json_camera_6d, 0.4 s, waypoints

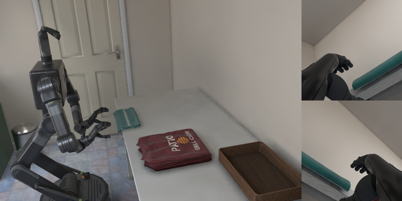R -280 199 1873, 98 0 21, 7 -94 -35, 80, tips 15 -1 124, 21 94 126, 4 94 125, -13 95 122, -28 96 107. L -325 119 2080, 98 0 21, -8 93 36, 80, tips 15 1 124, 21 -94 126, 4 -95 126, -12 -95 121, -28 -96 107. Base. Camera 1667, -7 -92 -38
{"right": {"position": [-0.280, 0.199, 1.873], "rotation": [-0.198, -0.353, 0.914, 0.070, -0.935, -0.347], "gripper": 0.080, "thumb": [0.015, -0.001, 0.124], "index": [0.021, 0.094, 0.126], "middle": [0.004, 0.094, 0.125], "ring": [-0.013, 0.095, 0.122], "little": [-0.028, 0.096, 0.107]}, "left": {"position": [-0.325, 0.119, 2.080], "rotation": [0.196, 0.363, -0.911, -0.075, 0.932, 0.355], "gripper": 0.080, "thumb": [0.015, 0.001, 0.124], "index": [0.021, -0.094, 0.126], "middle": [0.004, -0.095, 0.126], "ring": [-0.012, -0.095, 0.121], "little": [-0.028, -0.096, 0.107]}, "base": [0.000, 0.000, 0.000]}

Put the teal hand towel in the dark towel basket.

{"right": {"position": [-0.214, 0.188, 1.884], "rotation": [-0.200, -0.360, 0.912, -0.048, -0.925, -0.376], "gripper": 0.080, "thumb": [0.015, 0.000, 0.124], "index": [0.021, 0.095, 0.126], "middle": [0.004, 0.094, 0.125], "ring": [-0.013, 0.095, 0.122], "little": [-0.028, 0.095, 0.107]}, "left": {"position": [-0.264, 0.108, 2.087], "rotation": [0.204, 0.363, -0.909, 0.044, 0.924, 0.379], "gripper": 0.080, "thumb": [0.015, 0.000, 0.124], "index": [0.021, -0.094, 0.126], "middle": [0.004, -0.095, 0.126], "ring": [-0.012, -0.094, 0.122], "little": [-0.028, -0.095, 0.107]}, "base": [0.000, 0.000, 0.000]}
